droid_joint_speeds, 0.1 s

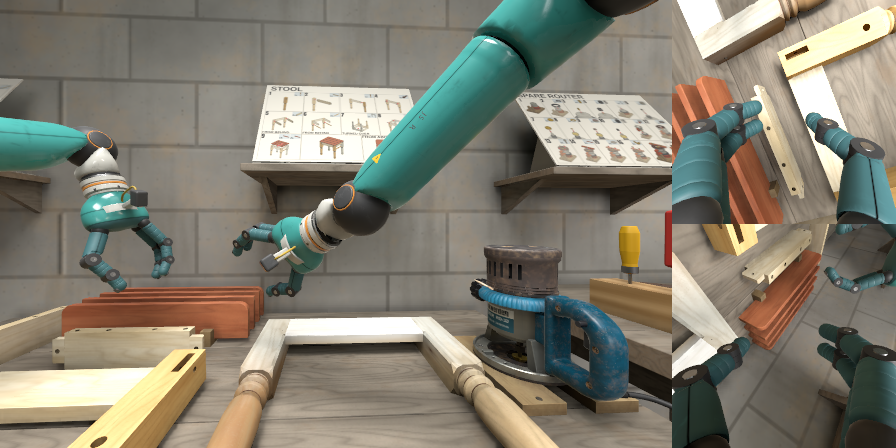R joints 140 25 -126 88 -31 -19 138, 599 209 881, 44 79 -43, -13 53 84, 73, tips 0 -46 145, 12 44 147, -12 45 147. L joints 72 79 -26 75 100 -95 -3, 563 409 871, 7 -35 -94, -95 26 -16, 46, tips 0 32 146, 12 -31 146, -12 -31 147. Torso joints 365. Base. Head 8 0. Camera 182 12 960, 99 14 0, 14 -99 0

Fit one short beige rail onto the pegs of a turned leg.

[-0.04, 0.09, 0.10, 0.09, 0.01, -0.05, -0.04, 0.42, 0.000, 0.000, 0.000, 0.000, 0.000, 0.000, 0.000, 0.000, 0.000, 0.31, -0.15, -0.46, -0.18, -0.75, -0.06, 0.73, 0.64, 0.000, 0.000, 0.000, 0.000, 0.000, 0.000, 0.000, 0.000, 0.000, -0.011, 0.000, 0.000, 0.00, 0.00, 0.00]
